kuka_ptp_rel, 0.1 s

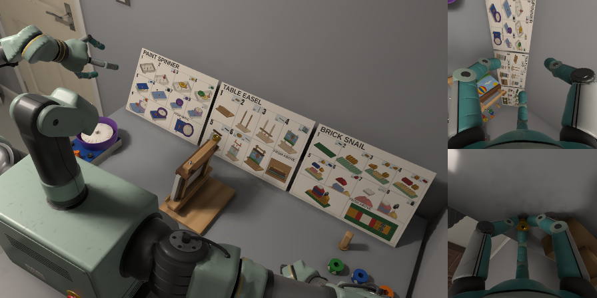R joints 66 73 -121 112 -140 53 -50, 282 -418 14, 0 0 -100, 4 -100 0, 18, tips 0 -15 146, 15 9 146, -15 9 146. L joints 120 81 -97 128 -129 72 60, 507 359 502, 81 -14 -58, 56 51 66, 82, tips 0 49 147, 42 -24 147, -42 -24 147. Torso joints 500. Camera -224 -400 1129, 65 29 -70, 46 -88 7

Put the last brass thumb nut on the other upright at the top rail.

R: PTP_REL {A1 0.89, A2 0.76, A3 0.05, A4 0.99, A5 0.22, A6 1.02, A7 -0.78}
R: GRIP(2.6)
L: GRIP(81.8)
